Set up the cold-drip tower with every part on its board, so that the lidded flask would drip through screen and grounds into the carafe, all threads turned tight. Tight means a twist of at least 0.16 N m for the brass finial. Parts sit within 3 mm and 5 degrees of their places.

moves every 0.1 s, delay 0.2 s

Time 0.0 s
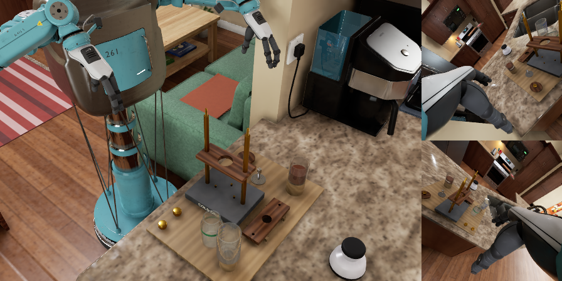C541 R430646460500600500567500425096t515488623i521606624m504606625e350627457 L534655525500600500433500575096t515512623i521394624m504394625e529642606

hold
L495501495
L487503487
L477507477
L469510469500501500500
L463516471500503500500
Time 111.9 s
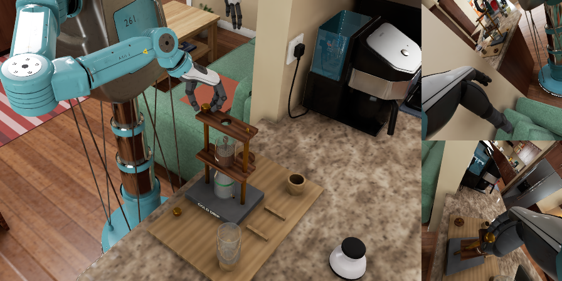C541 R493653459499600500594501535027t515527624i521568625m503569625e411602409 L519674634500600500474500597096t515512623i521394624m504394625e458588667

R500500499500453500500i500501500m501501500
R500500500500451500500t500499500
R500500500500448500500
R500499499500447500500
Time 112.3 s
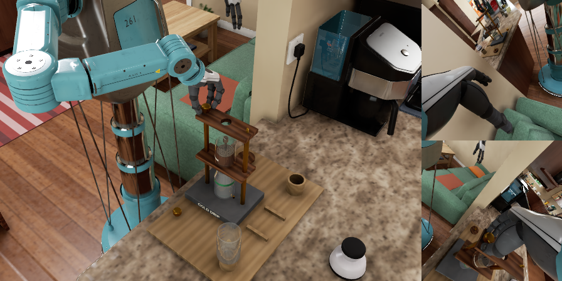C541 R493653458500600500552501585029t515525624i521569625m504569625e419603411 L519674634500600500474500597096t515512623i521394624m504394625e458588667

R501499499500446500500e544500519
R501499500500447500500e546493522
R501500500500454500500
R500500500499464500500
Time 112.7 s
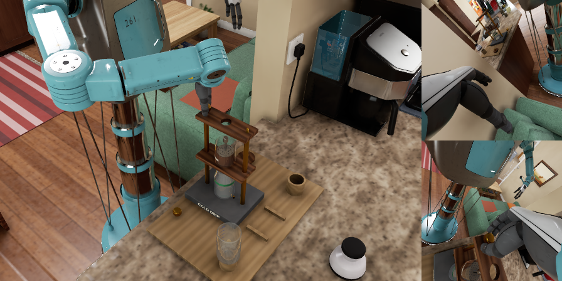C541 R493653458500600500478500597030t515525624i521569625m504570625e437603418 L519674634500600500474500597096t515512623i521394624m504394625e458588667

R500500499499480500500
R500500499499493500500
hold
hold
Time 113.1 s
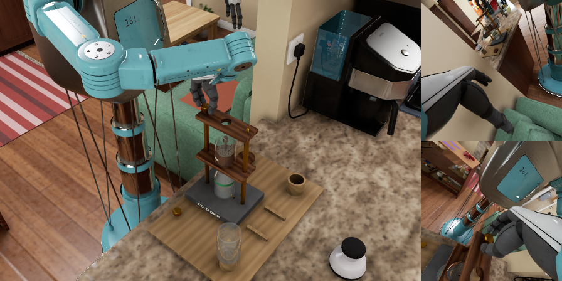C541 R494652458500600501439500579030t515525624i521569625m504570625e445603423 L519674634500600500474500597096t515512623i521394624m504394625e458588667

hold
hold
hold
R499500500500501500500t500505500i500495500m500494500
R499500500500503500500t500511500i500489500m500489500
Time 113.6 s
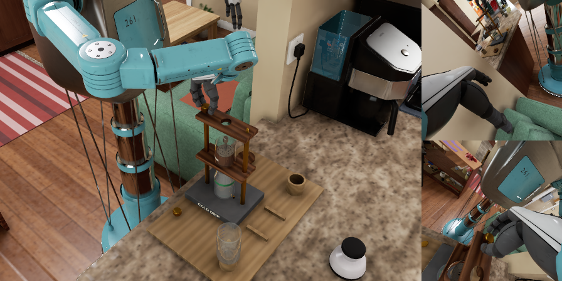C541 R494653458500600500439500579030t515525624i521569625m504570625e445603423 L519674634500600500474500597096t515512623i521394624m504394625e458588667

R500500500500505500500i500489500m500488500
R500500500500508500500t500501500i500499500m500500499
R500501500500516500500t501504498i499499498m500501498e489498492
R500501500500525500500t501509497i499497498m500499498
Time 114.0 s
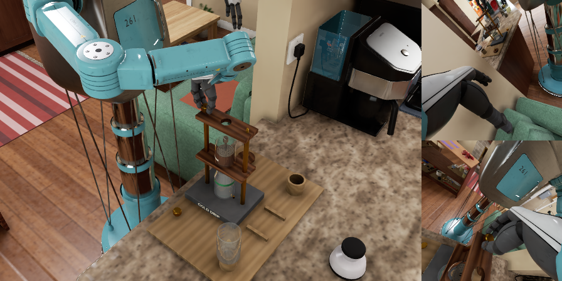C541 R493652458500600500445500583019t515529625i522563626m504563626e443603422 L519674634500600500474500597096t515512623i521394624m504394625e458588667

R499501500500537500500t501511497i499495498
R499501501500547500500t500506498i500496499
R499501501501552500500i500496499m500496499e457497480
R500501501501552500500t501507498i500495499
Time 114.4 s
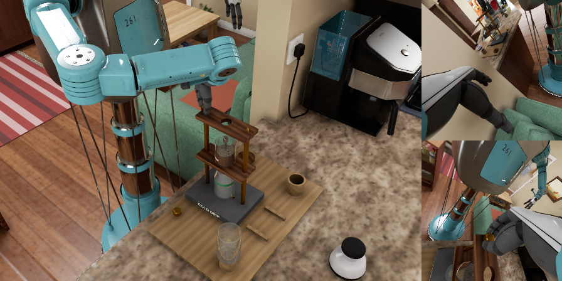C541 R493653458500600499493501600017t515532624i521563625m504564625e431603415 L519674634500600500474500597096t515512623i521394624m504394625e458588667

R500501501500551500500t502508498
R500501501500550500500t502509498i500495499m500496499
R500501501500548499500
R500500501500545499500
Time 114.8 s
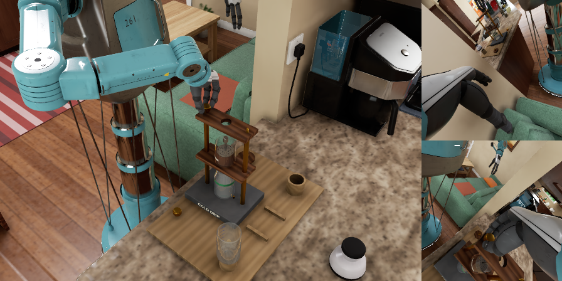C541 R493653459499600499562501578017t515532623i521563625m504564625e416600409 L519674634500600500474500597096t515512623i521394624m504394625e458588667

R500501500501544500500m500495499
R501501500501545501500
R501501500500547500500
R501500500500550500500
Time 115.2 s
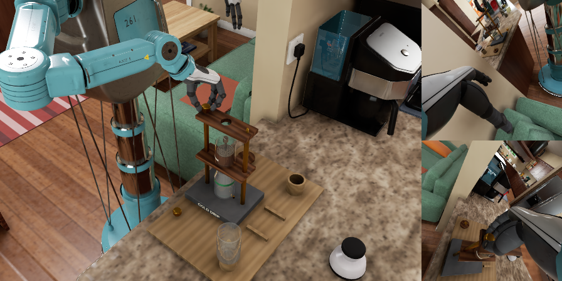C541 R493653459499600500597500524016t515532624i522563625m504564625e412600409 L519674634500600500474500597096t515512623i521394624m504394625e458588667

R501500500500550500500
R501500499499545500500
R501500499499535500500
R500500499499520500500t501508498
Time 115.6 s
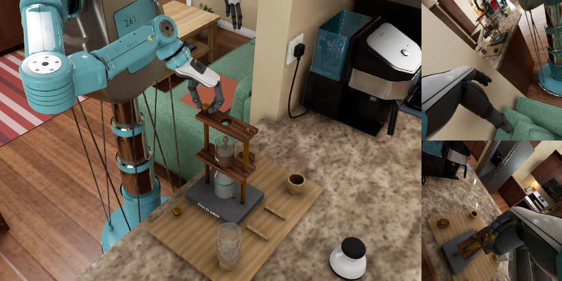C541 R494653460500600500590500457017t516532624i522563625m504564626e425604413 L519674634500600500474500597096t515512623i521394624m504394625e458588667

Rt500505499i499497499m501497499
R500500499500501501500
hold
R499500500t500507498i500496499m500496498
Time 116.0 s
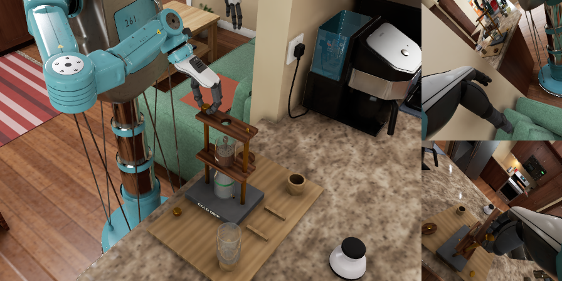C541 R494653459500600500582500442017t516531624i521563625m504564626e430606415 L519674634500600500474500597096t515512623i521394624m504394625e458588667

Rt500509497i500495498
Rt500507498i500496499
Rt500508498i499495499
R499500500500499500500t500505499i499497499m500497499
R499500500500495500500t500501500i500499500m500499500
R499500499500489500500t500499500i500501500m500501500
R499500499500479500500t500498500m500502500e480492491
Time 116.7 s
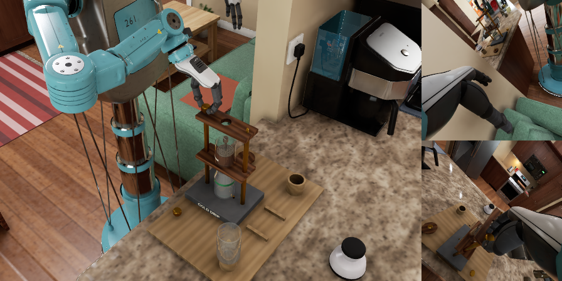C541 R494653460500600500582500443017t515531624i521563625m504564625e429606414 L519674634500600500474500597096t515512623i521394624m504394625e458588667

R499500500500469500500t499498500i500502500m500502500
R498501500500458500500t499498500i500502500m500503500
R499501499501452500500t499497500i500503500m500503500
R499500499501452500500i500502499e475486493
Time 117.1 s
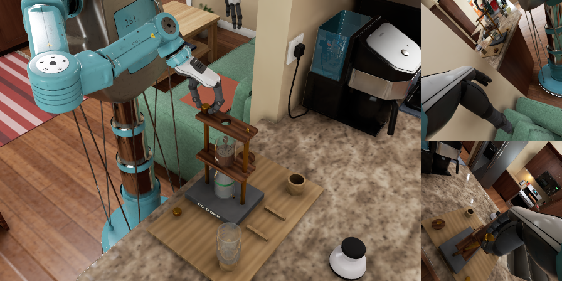C541 R494653459500600499597500476022t516529624i521566625m504566625e418603410 L519674634500600500474500597096t515512623i521394624m504394625e458588667

R500499499501455500500t500498500m500502500
R500499500501456500500t500498500i500501500
R501500499500457499500
R500500499500455499500t500498500i500501501
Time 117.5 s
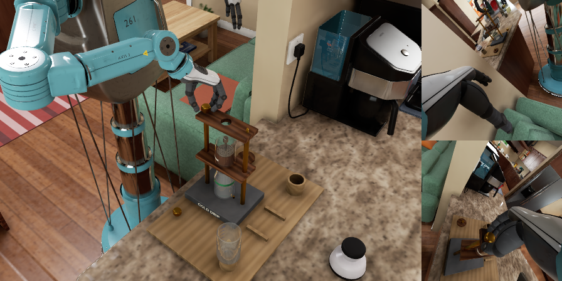C541 R493653459499600500591501542027t515527624i521568625m504569625e412599409 L519674634500600500474500597096t515512623i521394624m504394625e458588667

R500500499500453500500
R500500500500450500500
R500499500500448500500e540505513
R501499500500448500500
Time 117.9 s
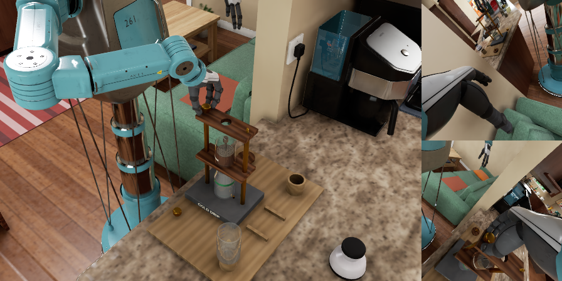C541 R493653458500600499546501589030t515525624i521569626m504569625e421601411 L519674634500600500474500597096t515512623i521394624m504394625e458588667

R501499499500448500500
R500500499500450500500e544495522
R501499499500456500500
R501499499499467500500
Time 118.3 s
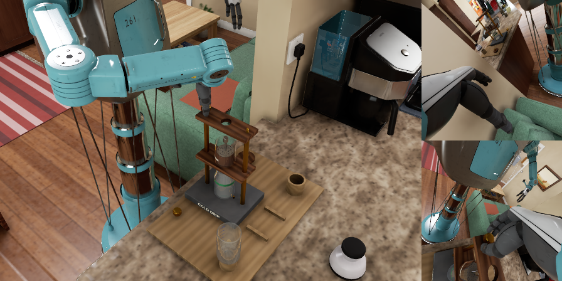C541 R493653458500600501472499596030t515525624i521569626m504569625e438601419 L519674634500600500474500597096t515512623i521394624m504394625e458588667

R500501500499483500500
R500500500499495500500
hold
hold
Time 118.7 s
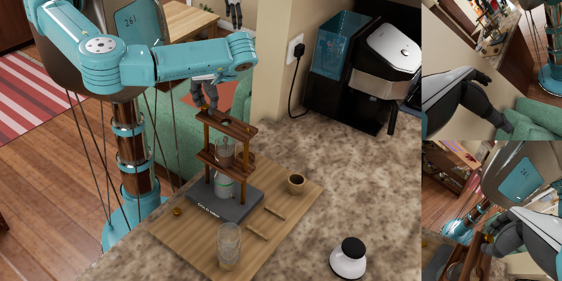C541 R494653458500600501438500578030t515525624i521569626m504569625e445601423 L519674634500600500474500597096t515512623i521394624m504394625e458588667

hold
R500501500500501500500t500501501i500497500m500498500
R500501499500503500500t500506501i500492500m500492500
R500500499500505500500t500512500i500488500m500488500
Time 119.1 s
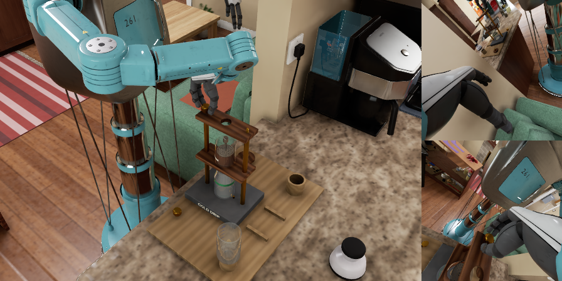C541 R494653458500600500438500578030t515525624i521569626m504569625e445601423 L519674634500600500474500597096t515512623i521394624m504394625e458588667

R500500500500508500500t500504499i500497499m500499499
R500501500500516500500t500504498i499497498m500500498
R500501500500526500500t501508497i499495497m500499498e481498487
R500501500500538500500i499495498
